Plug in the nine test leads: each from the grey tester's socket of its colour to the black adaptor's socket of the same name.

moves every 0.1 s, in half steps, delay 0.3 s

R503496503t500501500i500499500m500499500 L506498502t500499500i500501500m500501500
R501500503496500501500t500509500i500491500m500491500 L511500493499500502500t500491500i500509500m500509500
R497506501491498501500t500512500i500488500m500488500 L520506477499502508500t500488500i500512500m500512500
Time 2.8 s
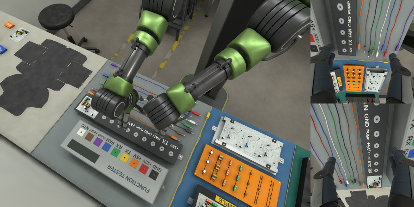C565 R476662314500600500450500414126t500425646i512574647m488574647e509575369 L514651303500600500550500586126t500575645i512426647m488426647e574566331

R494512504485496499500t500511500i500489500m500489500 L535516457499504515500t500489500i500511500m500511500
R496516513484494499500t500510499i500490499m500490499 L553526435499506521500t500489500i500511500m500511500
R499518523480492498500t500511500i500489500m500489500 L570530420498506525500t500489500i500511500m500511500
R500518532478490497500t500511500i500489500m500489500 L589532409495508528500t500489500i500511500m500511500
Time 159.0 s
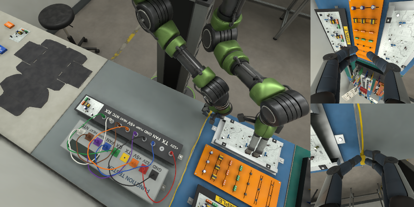C565 R567685320496599513413490549005t500490643i512513646m488512646e500596381 L587650273495586450553545572020t500519646i512482646m488482647e561612370

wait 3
R490498516499492502500
R481496529501486504500 L499498504500498500500
R466494547502476507500 L496498505500496500500
R453492562504468508500t500519491i500479490m500479489 L496498505500494500500
R435492575506462508500 L494498506497494501500
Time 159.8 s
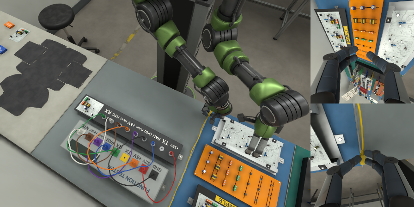C565 R566685321495599513412489547005t500490643i512513646m488512646e499597383 L587650273495586450553545572020t500519646i512482646m488482647e561612370

R421492584505458510500t500520490i500478489m500478489 L492500506497494501500
R407490588505456510500t500524486i500476487m500476487 L488500509497494501500
R398490589505454510500t500527484i500473486m500474486 L486502510499494502500
R393490587505456510500t500529483i500472485m500472485 L483502513499494502500
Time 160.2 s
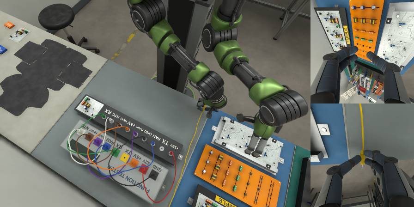C565 R558684331488598513406485530005t500489644i512512646m488511646e491604392 L587650273496586449550545573020t500519646i512482646m488482647e561612371

R390490584506458508500t500528483m500472484 L480504514499494502500
R385490580506462508500 L478506515500494500500
R383490579506464508500 L472506518500494500500
R381490577504464508500 L467508520499494502500
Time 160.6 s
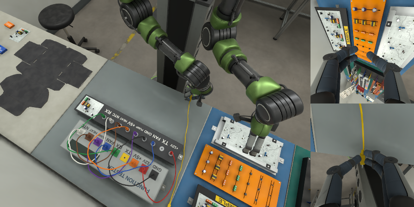C565 R541682345480597511402479505004t500490643i512512646m488511646e478610405 L584650275497586449547546575020t500519646i512482646m488482647e560612373

R380490574504466506500 L464510523
R379490572504468506500 L459512526501496503500
R377490571505470504500 L456512527501496503500
R378488569503470503500 L453514530
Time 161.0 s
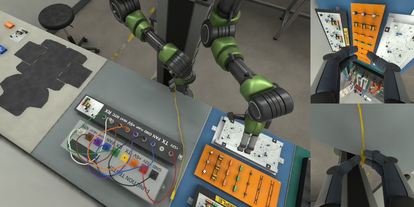C565 R522681357474596508404476484004t500490643i512512646m488511646e466612419 L580652277498586449545547576020t500519646i512482646m488482647e560612377

R377488567503472503500 L448516533501498504500
R377488567502474505500 L445516536501498504500
R377488567501476504500 L440518538502498505500
R377486565501478504500 L435520540502500505500
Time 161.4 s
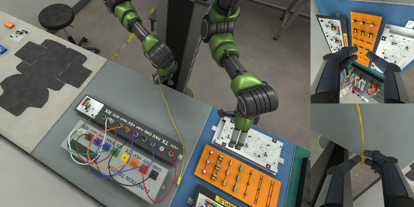C565 R502679368472596505409475467004t500490643i512512646m488511646e456611435 L573654281498586449542547578020t500519646i512482646m488482647e561611382

R380486563501478504500 L431522544502500505500
R385484561501482504500 L429524545504502506500
R390484559500484506500 L426524546504502508500
R396484554499486508500 L426524546504504508500
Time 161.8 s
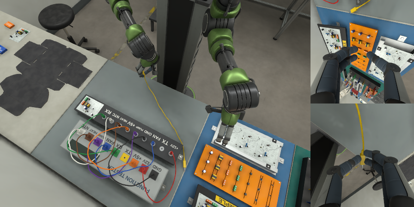C565 R481677379470595502415474455004t500490643i512512646m488511646e454606452 L562657287497587450541547578020t500519646i512482646m488482647e563610388

R402486550499488508500 L426524546504504508500
R407486547501490509500 L426524546506506508500
R411486547500492511500 L426526548506506508500
R414484544500494511500 L423526549506506508500
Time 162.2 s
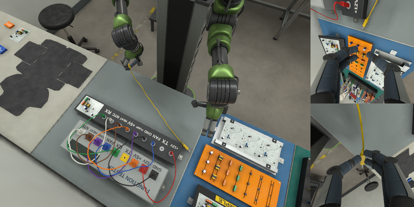C565 R463674388468595498420472447004t500490643i512512646m488511646e464601465 L550661295493587452540547579020t500519646i512482646m488482647e568609392

R419484543502494511500 L423526549506506508500
R425484539502496511500 L426522546506506508500
R434486536503496510500 L432522542506506508500
R446490527 L443518535506506506500
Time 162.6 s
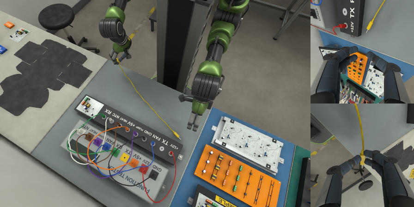C565 R448672396464593497424468444004t500490643i512512646m488511646e481598468 L537666303488588454540546579020t500519646i512482646m488482647e574608392

R457492521502498507500t500525486i500474486m500474485 L456514529504506506500
R472494513t500522488i500476487m500476487 L472508518
Rt500518492i500479490m500480490
hold
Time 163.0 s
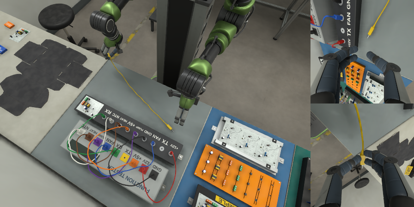C565 R438670401460592497426466441004t500490643i512512646m488511646e493597464 L526669309484589457541546579020t500519646i512482646m488482647e577608390

hold
R500500500
hold
Rt500520490i500480490
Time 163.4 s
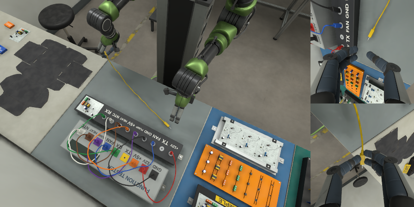C565 R435669403458591497427465441005t500489644i512511646m488511646e495597463 L524670311482589458542545579020t500519646i512482646m488482647e578608390

hold
R501500496 L500500500
hold
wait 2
R500500500 L494506500503506499500
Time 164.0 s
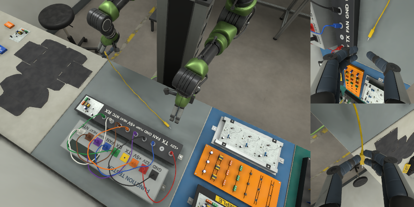C565 R435669402458591497427465441005t500488644i512511646m488510646e494597463 L524670311482589458542545579020t500519646i512482646m488482647e578608390

L487514500504512495500
L479524499505522491500
L473534499508528488500
L466546499512534483500
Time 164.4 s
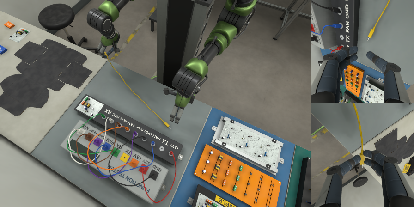C565 R436669402458591497427465441005t500488644i512511646m488510646e494597463 L523670311482589459543545578020t500519646i512482646m488482647e577608389

L463554497513536481500
L466554499516532480500
L472548501518526479500
L478538501517518481500
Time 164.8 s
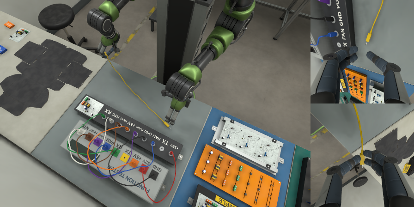C565 R435669402458591497427465441005t500488644i512511646m488510646e494597463 L519676311482593466558537572020t500519646i512482646m488482647e573610381

L485528501514514486500
L492516499510508491500
hold
hold
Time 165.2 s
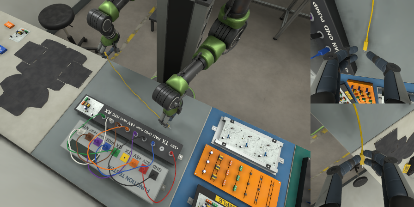C565 R435669402458591497427465441005t500488644i512511646m488510646e494597463 L514684311489597477572523566020t500519646i512482646m488482647e566612372

L501500503
hold
hold
hold
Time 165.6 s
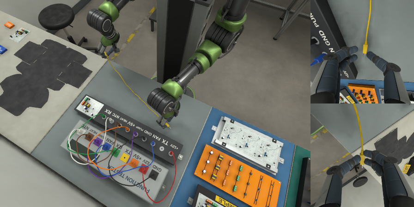C565 R435669402458591497427465441005t500488644i512511646m488510646e494597463 L514686311491598481574519565020t500519646i512482646m488482647e565612371

L499514502503496497500
L499528502506492494500
L497536501508492490500
L498536499508494490500t500495500i500503501m500505500
L500528500507498492500t500494500i500504501
L500520500t500494500i500505500m500506500
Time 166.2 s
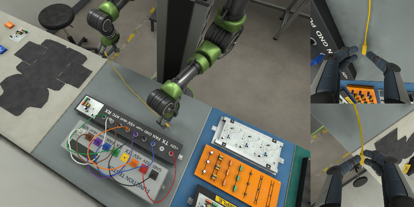C565 R435669402458591497427465441005t500488644i512511646m488510646e494597463 L514689312494598483573516567020t500519646i512482646m488482647e563612369

L502514501t500494500i500506500m500506500
L500512500t500494500i500506500m500503500
L500514500t500499499i500501499m500502499
L498516499t500487494i500511495m500513495
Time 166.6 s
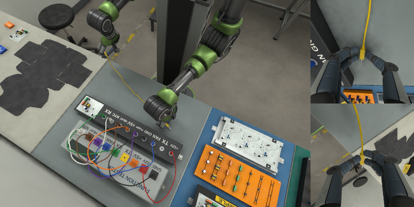C565 R435669402458591497427465441005t500488644i512511646m488510646e494597463 L514693311499599486572511568011t500514646i512485647m488486647e560612366

L498518499t500475485i500522489m500523489
Lt500467478i500529485m500530484
L496506499
L496492499i500527486m500528485
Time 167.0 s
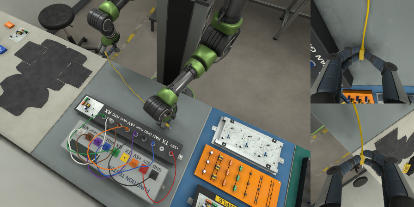C565 R436669402458591497427465441005t500488644i512511646m488510646e494597463 L514693312499599487572510568007t500511644i512487646m488487647e560612366

L497476501495500507500t500469480
L497462501490500509500
L500454506489500513500
L499458508490500511500
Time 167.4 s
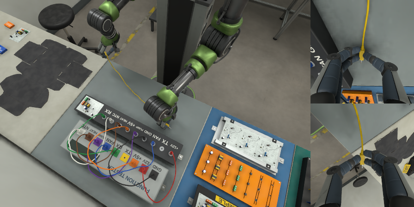C565 R435669402458591497427465441005t500488644i512511646m488510646e494597463 L514693312498599486572511568005t500510643i512488646m488488647e560612366

L500470506493500508500
hold
hold
hold
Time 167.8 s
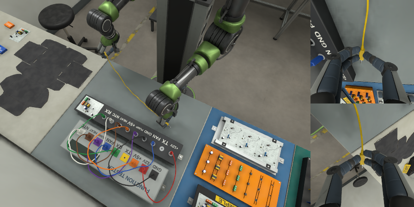C565 R435669402458591497427465441005t500488644i512511646m488510646e494597463 L513687312492598481571519567005t500510643i512488646m488488647e565612371

hold
hold
R504492499496502501500 L502488501500496506500
R510484495490502499500 L501478498500492513500
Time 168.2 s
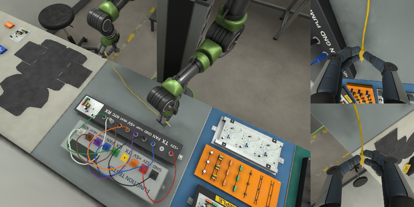C565 R435669402458591497427465441005t500488644i512511646m488510646e494597463 L513685312491598480571520567005t500510643i512488646m488488647e565612371

R518474491484504498500 L502462494499486521500
R524468487477506498500 L502450494499482527500
R528460482472508496500 L503438492499478534500
R531454477468510495500 L503432492499476538500
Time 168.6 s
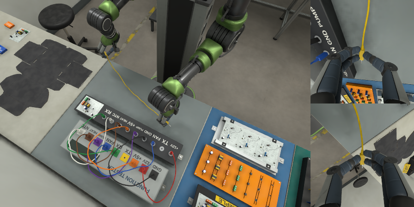C565 R436668401458591495427463443005t500488644i512511646m488510646e495596465 L513683312488597479568523569005t500510643i512488646m488488647e567612373

R533448472464510494500 L503428491500474540500
R537446467462510493500 L502426488500472542500
R537446462460508492500 L503426486500472542500
R539446456461508490500 L503428486500472540500
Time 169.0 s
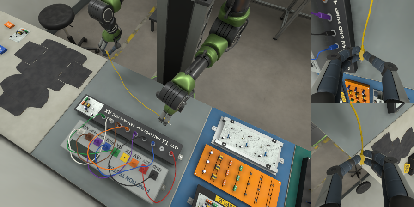C565 R441661398460590482423457453005t500488644i512511646m488510646e500591470 L513673311472593477554535577005t500510643i512488646m488488647e571611380

R539446450459508490500t500522489i500479489m500479489 L502428484502474541500
R539448444458508487500 L502430484502474541500
R537450439456506486500t500525486i500476487m500477487 L500430481504474542500
R537450432455506484500t500528483i500474485m500475485 L503434480506474543500
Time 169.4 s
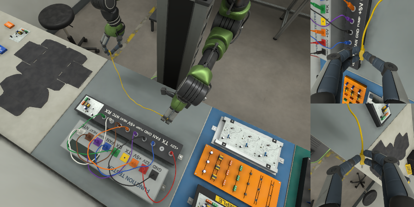C565 R447652391462586465419451467005t500488644i512511646m488510646e502585476 L513661308455585471531545584005t500510643i512488646m488488647e571610387

R537452426453504483500t500529482i500473485m500473485 L502438477506476543500
R535454419454504481500 L502442475507478541500
R533460414454502481500 L502448475507480541500
R532464410454500481500 L502454475507480539500
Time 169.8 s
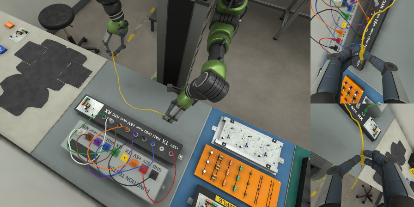C565 R453644380467578446414452482004t500489644i512511645m488510645e501581480 L513649305441573466507547588005t500510643i512488646m488488647e568609391

R530470404454500479500 L502460475507480539500
R527474399452500479500 L502466475507482541500
R525478394452498479500 L502472475507482541500
R525484388454498479500 L501478473505482540500
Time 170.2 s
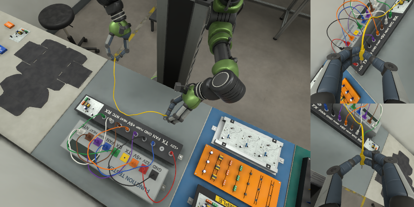C565 R459637366474564428409458496004t500489644i512511645m488510645e492584482 L513641301430560461486543589005t500510643i512488646m488488647e564609392

R524488379454498479500 L502486471505480540500
R522494372456498480500 L500494470504480542500
R520502367458500481500 L500504470504480542500
R519508362460502481500 L499512472503478539500
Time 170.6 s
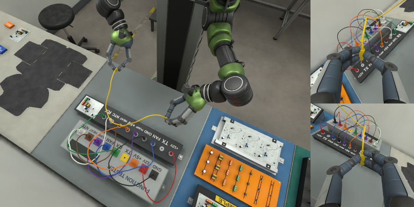C565 R463633348481546413405469505004t500489644i512511645m488510645e481592477 L513636297423545455468534589005t500510643i512488646m488488647e561609392

R517516362464502483500 L499522474502478537500
R517522362469504485500 L498530476502478535500
R515530363472506488500 L497540478502478530500
R512536364476506489500 L497550478501476528500
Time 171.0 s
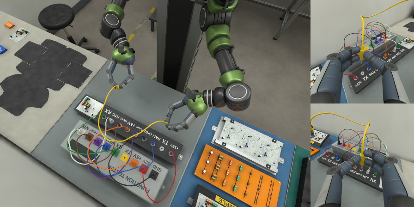C565 R466633325484526405402482511004t500489644i512511645m488510645e471602462 L513636292420528447451523584005t500510643i512488646m488488647e560609392

R511544368482508491500 L495562479502476524500
R507550373486508493500 L494570481501478522500
R505558383491508495500 L493578483500480517500
R503562395493508495500 L493584485502482513500
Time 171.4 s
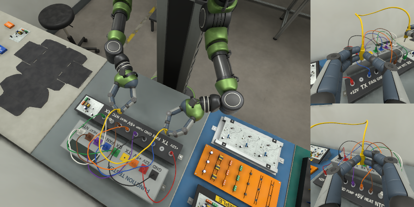C565 R468638302483512402402491516004t500489644i512511645m488510645e466610441 L512642287424514437438512577005t500510643i512488646m488488647e560609392

R502566410497508497500 L492592487501482509500
R501568424501510498500 L491594488502482507500
R500568441503510499500 L490592492503484503500
R499562455503508499500 L491586495504488501500i500528485
